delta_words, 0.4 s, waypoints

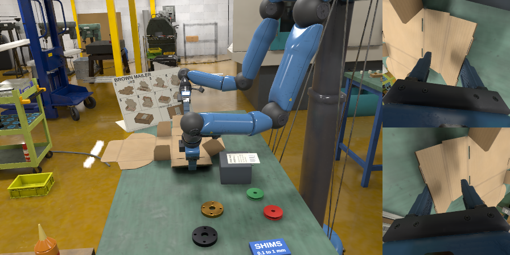R -44 552 1498, 2 86 -51, 5 -51 -86, 60. L -19 553 1015, -3 86 50, 4 51 -86, 61. Base. Camera 616, -1 38 92, 100 4 0

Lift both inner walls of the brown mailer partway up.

R right 6 up 56 near 42 tipnear 2 tipleft 9 close 8 L right 1 up 57 away 41 tipaway 1 tipleft 9 close 9 B500500500
